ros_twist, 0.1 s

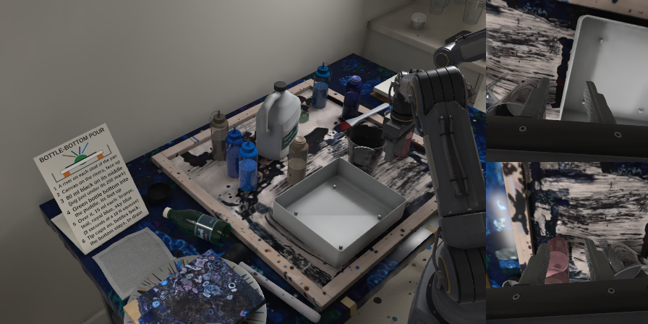R 433 -402 974, 0 0 -100, -1 100 0, 43. L 432 -181 975, 0 0 -100, -2 100 0, 43. Base. Camera -19 892 1854, 54 -55 -64, -71 -70 0

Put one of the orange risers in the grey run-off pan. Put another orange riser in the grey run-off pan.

right_twist: {linear: {x: 0.003, y: -0.009, z: -0.005}, angular: {x: 0.00, y: 0.00, z: 0.00}}
right_gripper: {position: 0.043}
left_twist: {linear: {x: 0.003, y: -0.009, z: -0.003}, angular: {x: 0.00, y: 0.00, z: 0.00}}
left_gripper: {position: 0.043}
cmd_vel: {linear: {x: 0.026, y: -0.311}, angular: {z: -0.05}}
